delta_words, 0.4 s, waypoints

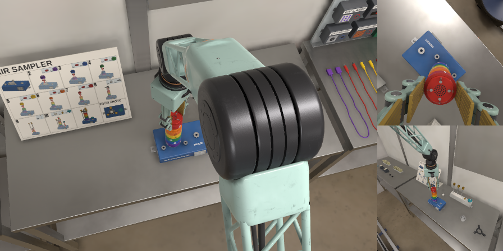R 8 1044 511, 0 100 0, -58 0 -81, 57. Base. Camera 2151, 5 91 42, 100 -5 0

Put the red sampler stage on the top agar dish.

R down 23 tipaway 0 close 5 B500500500
